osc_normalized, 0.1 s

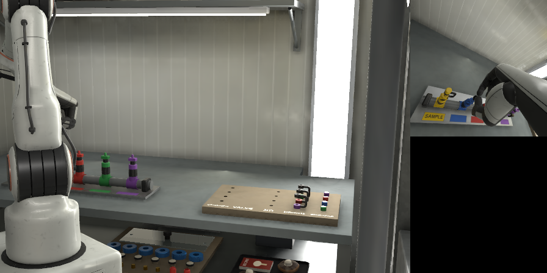R 357 486 147, 0 0 -100, 98 18 0, 0, tips 24 54 154, 26 79 156, 9 62 97, -14 58 86, -30 57 78. Base. Camera -445 -993 472, 69 70 -19, 71 -70 1

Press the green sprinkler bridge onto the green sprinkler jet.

[0.000, 0.006, 0.018, 0.000, 0.000, 0.000, 0.97, 0.000, 0.000, 0.000, 0.000, 0.000, 0.000, 0.000, 0.002, 0.008, 0.000, 0.000, 0.000, 0.000, 0.000, 0.000, 0.000, 0.000, 0.000]
